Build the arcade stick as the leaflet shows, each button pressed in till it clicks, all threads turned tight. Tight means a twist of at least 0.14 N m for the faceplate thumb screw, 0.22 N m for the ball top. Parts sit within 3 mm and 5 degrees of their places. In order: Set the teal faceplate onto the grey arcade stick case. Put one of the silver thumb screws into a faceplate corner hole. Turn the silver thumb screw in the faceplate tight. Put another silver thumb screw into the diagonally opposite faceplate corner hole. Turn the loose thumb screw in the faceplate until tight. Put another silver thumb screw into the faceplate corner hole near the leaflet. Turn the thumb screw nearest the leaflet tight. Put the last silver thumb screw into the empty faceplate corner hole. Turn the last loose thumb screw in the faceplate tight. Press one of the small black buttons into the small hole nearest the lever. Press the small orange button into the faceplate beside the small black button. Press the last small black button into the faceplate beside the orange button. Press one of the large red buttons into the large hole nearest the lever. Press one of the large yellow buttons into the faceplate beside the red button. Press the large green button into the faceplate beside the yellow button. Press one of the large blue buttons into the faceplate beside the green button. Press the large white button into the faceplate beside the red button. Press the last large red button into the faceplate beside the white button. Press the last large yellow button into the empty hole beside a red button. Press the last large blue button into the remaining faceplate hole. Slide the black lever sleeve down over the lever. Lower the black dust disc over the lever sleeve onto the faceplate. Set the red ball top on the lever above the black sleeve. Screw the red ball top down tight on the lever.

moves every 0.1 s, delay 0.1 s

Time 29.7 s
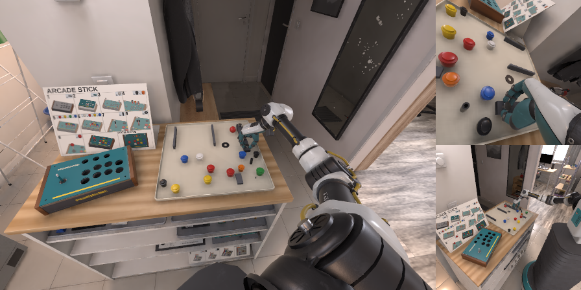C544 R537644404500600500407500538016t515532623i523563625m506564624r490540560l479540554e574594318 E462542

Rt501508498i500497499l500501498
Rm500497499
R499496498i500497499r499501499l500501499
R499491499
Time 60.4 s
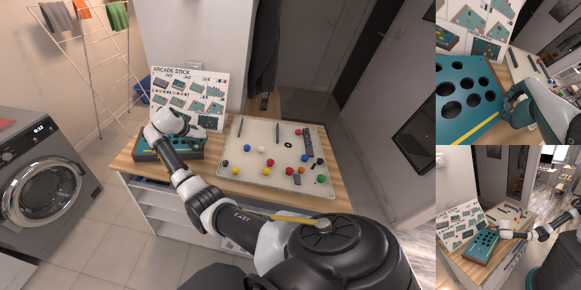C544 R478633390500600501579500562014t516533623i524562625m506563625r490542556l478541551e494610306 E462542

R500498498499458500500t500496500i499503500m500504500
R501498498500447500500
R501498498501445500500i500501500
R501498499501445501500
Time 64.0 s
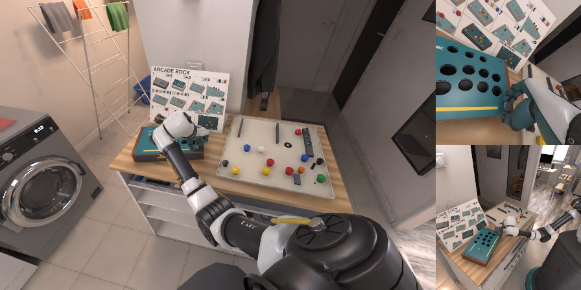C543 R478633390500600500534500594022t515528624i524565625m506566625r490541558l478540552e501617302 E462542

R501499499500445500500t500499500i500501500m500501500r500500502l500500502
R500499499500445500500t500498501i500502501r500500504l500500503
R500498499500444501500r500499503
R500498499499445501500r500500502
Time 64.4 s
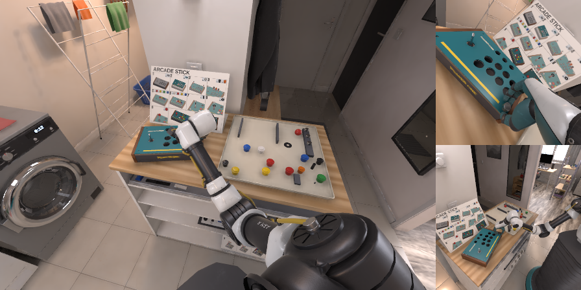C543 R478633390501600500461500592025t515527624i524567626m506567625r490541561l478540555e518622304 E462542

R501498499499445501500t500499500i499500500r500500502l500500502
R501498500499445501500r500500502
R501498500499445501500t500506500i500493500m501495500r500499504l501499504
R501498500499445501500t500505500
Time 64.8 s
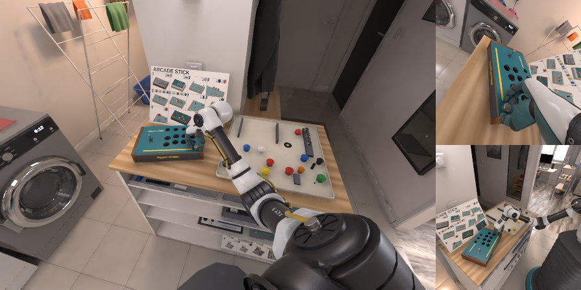C543 R478633390501600500409501541026t515526624i523567626m506567625r490541563l478540557e532616314 E462542

R500497499499449501500t500505500i500493500m500495500
R500497499500468501500t500504500i500496499m500495500
R499497498500492501500t501504499i499496499m500498499
R501498498500520500500t501511497i499494498m500496498r500501498l500500498
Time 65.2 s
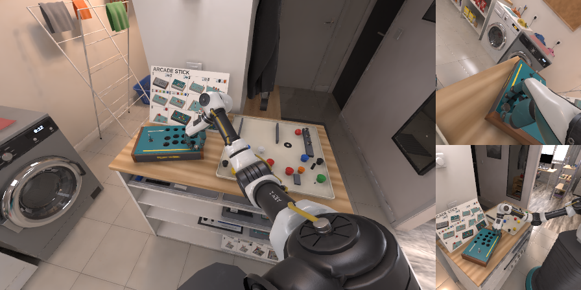C544 R478633390500600500401500486015t515530625i524560626m506561626r490540566l479539560e528605324 E462542

R501498498500541500500t502517494i498492497m499494496r500500497
R500498498500553500500l501500497
R499498497500555500500t502516495i498490497m499492497r500500497l501501497
R499497498500556500500r500500497
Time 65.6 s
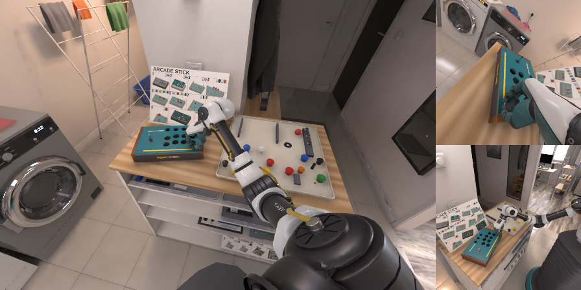C544 R478633390500600500408500539013t514533624i523560625m506561625r490540563l479539557e533613318 E462542

R499497498500555500500t503515495r500500497l500500498
R499498498501555499500r500500497l500500498
R499498498500556499500
R499497498500556499500r500501497l500501498
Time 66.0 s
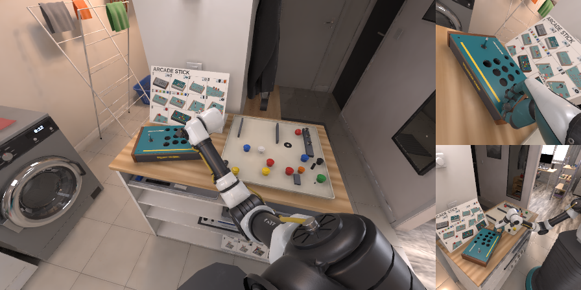C544 R478633390499600500459500591012t514533624i524560626m505561625r491540560l479540554e524621307 E462542

R499497498500556499500
R498498497500556498500
R498498497499555498500t503514496r499501499l500501498
R498497498499555499500
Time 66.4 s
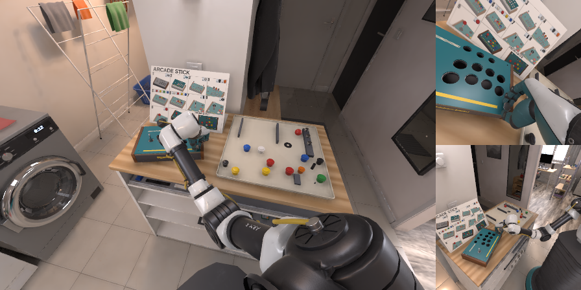C544 R478633390499600500533500595012t514533624i524560626m505561625r491541558l479541553e506620301 E462542

R498497498499552499500
R498497497500535499500t503513496m500493497r500501499
R499497497500515499500
R499497497t503512497i498491497m500494498r500501499
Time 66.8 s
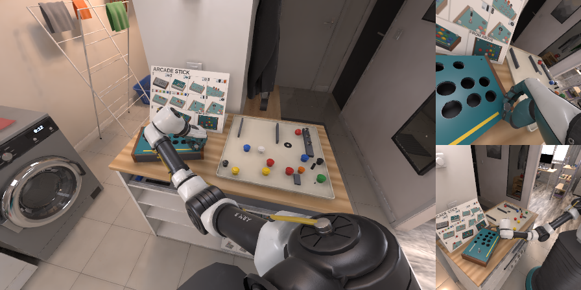C544 R478633390499600501579500561012t514533624i524560626m505561625r490542557l478541551e495610306 E462542

Rt503511497r500501499
hold
R498497497499499499500t501506499i499495499m500497499
R498497497499497500500t499500500i500499500m500500499r500499500
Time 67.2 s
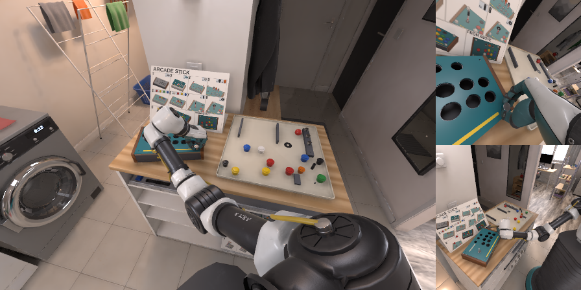C544 R478633390500600501580500561013t515533624i524560626m506561625r490543556l478541551e494610307 E462542

R499498497499485500500t500498500i500502500m500502500
R499498497499466500500t500495499i500503499m500504499
R500498497499451500500t500493500i500508499m500506500r500499502l500499501
R500498498500446500500t500495500m501506500r500499503l500498505
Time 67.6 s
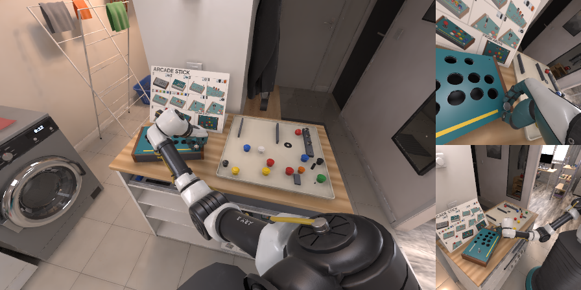C543 R478633390499600500559500581019t515530624i524564626m505565625r490542556l478541551e497614304 E462542

R501499499500445500500i500505499r500499507l500499504
R501499499500445500500i500501500m501500500l500499503
R501498499500444500500i500499500r500499504l501498503
R500498499500445500500i500498500r500500502l501498503
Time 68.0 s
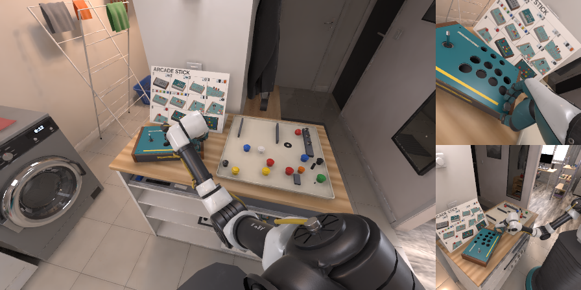C543 R478633390500600500488500599028t514526624i524570625m507569625r490540563l478540555e511621302 E462542

R500498499500445501500r500500502
R500498499500445501500r500500502
R501498499499444501500r500500502l500501501
R501498499499444501500
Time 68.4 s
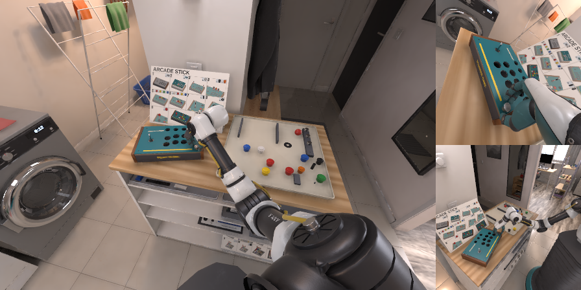C543 R478633390501600501424500565027t514526624i524568625m507568625r490540565l479538558e528619310 E462542

R501498500499445501500t501505500i500495500m500495500l500501502
R500498500499445501500
R500497499499457501500m500495500
Rt500504500i500495500m500495500
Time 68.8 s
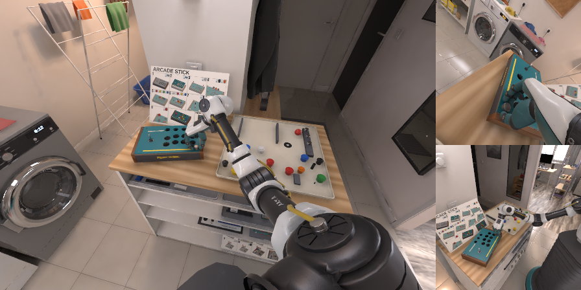C544 R478633390500600500400500496019t515530624i524564625m507564625r490540566l479539560e530608322 E462542

R500498498500507500500t500501500i499500500m500499500
R500498498500532500500t500506498i499498499m499498498r500500499l500500499
R501498498500548500500t501512496i499496498m499495497r500500497l501500497
R500498497500555500500t502516495i499493498m499493497
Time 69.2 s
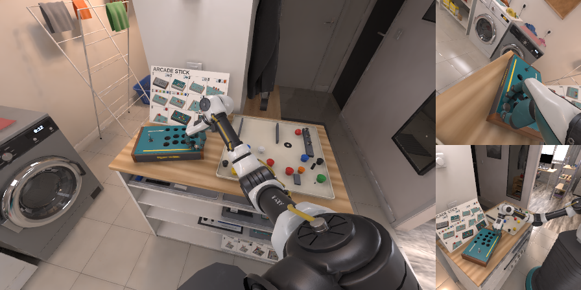C544 R479633390500600500401500512015t515531624i523562625m506562625r490540566l479539559e531608322 E462542

R499498498501556500500t502513496m500492497r500500497
R498498498501555500500i499493498m500491497r500500497l501500497
R498498498501555499500t502513496i499492498
R499498498500555499500i499493498r500500497
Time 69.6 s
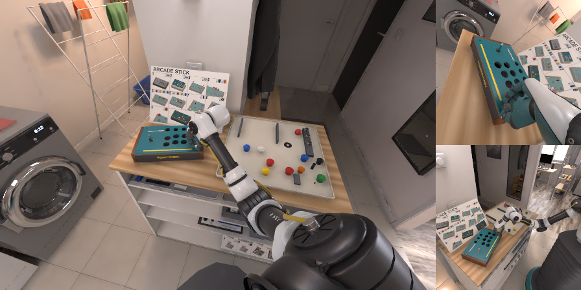C543 R478633390499600500435500576013t515533623i523561625m506562625r490540562l479539556e530619310 E462542

R499498498500555499500r500500497l500500498
R499498498500555499500
R499498498500556499500
R499498498500556499500r499501498l500501498
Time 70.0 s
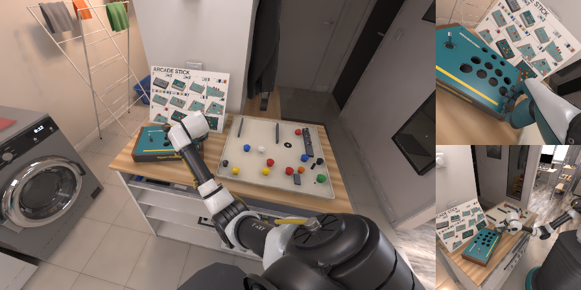C543 R478633390499600500504500600013t515533624i524561625m506562625r491540559l479539553e512622302 E462542

R499498498499556499500
R498498498499555499500
R499497497499543499500t501507498i499496499m500496498
R499497497500521498500t499500500i500500501m500500501r501499501l500499501
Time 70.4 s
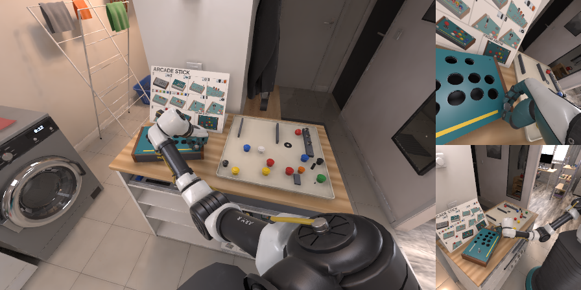C543 R478633390499600500571501570013t515533624i524561625m506562625r490541557l479540552e498614305 E462542

R499498497500493499500t500498500i500502500m500502500
R500498497499468500500t500496500i500504500m500504500
R500499497499452500500t500496500i500504499m500504499
R501498498500446500500
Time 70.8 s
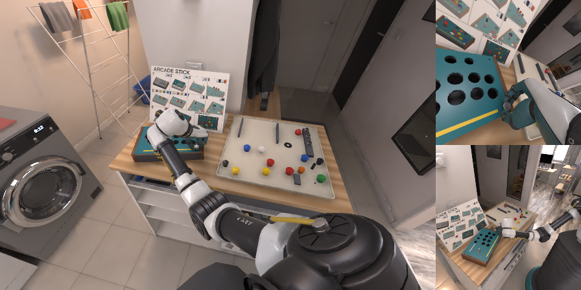C543 R478633390499600500559501581019t515531624i524565626m506565625r491540558l479539553e497614304 E462542

R500498499500445500500
R501498499500445500500t500499500i500501500r500500501l500500501
R500498499500445500500t500498500i500501500r500500502l500500503
R501498499500444501500r499501505l501499503
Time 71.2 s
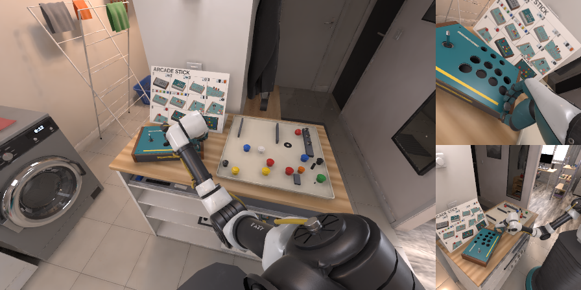C543 R478633390500600500488500599023t515528624i524566625m506567625r491539559l478539553e511621302 E462542

R500498499500444501500i500501500r499500504l501500505
R501498499500445501500l500501503
R500498499500445501500r500500502l500501503
R501498500499445501500r500500502
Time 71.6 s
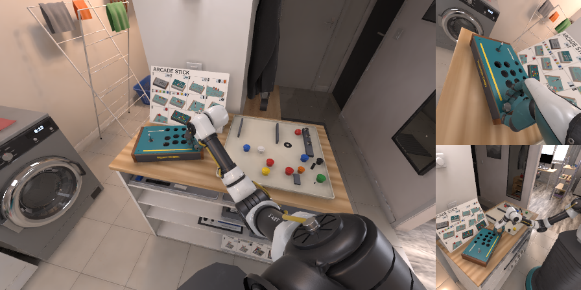C543 R478633390501600501424500564025t515527624i524568625m506568625r490540563l479539558e528619310 E462542

R500498500499445501500t500503500i500496500m500496500r500501503
R500497500499445501500
R500496499499457501500i500496500m500496500
R500496499t500502500i500496500m500495500
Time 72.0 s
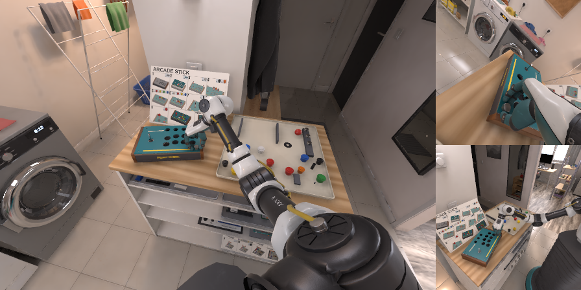C544 R478633390500600500400500496020t515529624i524564625m506564625r490540566l479539559e530609322 E462542

R500498498500507500500t500502500i500496500
R501498498500533500500t500498500i500498500m500499500
R501498497500549500500t500504499m500500499r500500499
R500498498500555500500t501510498i499497499m500496498r500500497l500500498
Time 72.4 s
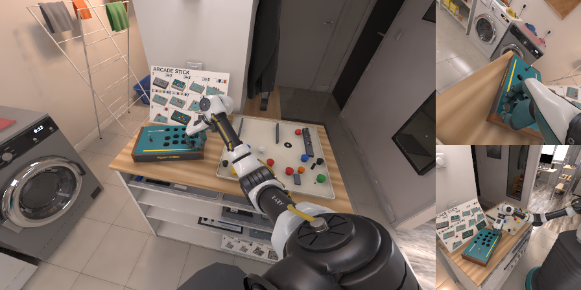C544 R479633390500600500401500512017t515529624i524561625m506562626r490540566l479539559e531608322 E462542

R499499498501555500500t502516496i498494498m500492497
R499499498501555500500r500500497l501500497
R499499498500555500500t501514496i499493498m499490497r500500497
R499499498500556499500t501513496m499490496l501501498
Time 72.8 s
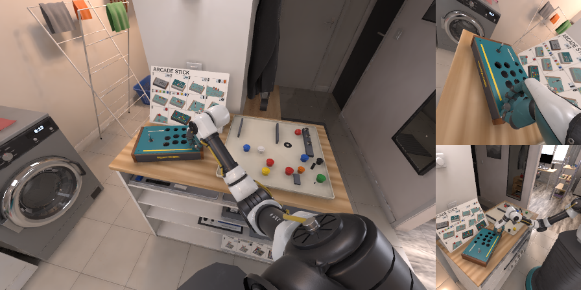C543 R478633390499600500435500576013t515533623i523561625m507563625r490540563l479539557e529619311 E462542

R499498498500555499500r500500497l500500498
R499499498500555499500r500500497l500500498
R499499498500555499500
R499498498499556499500r500501497l500501498
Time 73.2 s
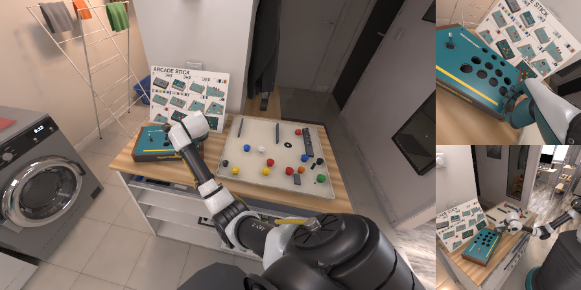C543 R478633390498600500504500600012t515534623i524560625m506562625r490540560l479540554e513622302 E462542

R499498498499556499500
R499499498499555499500
R499498497500544498500r499501499l500501498
R499498497500524498500
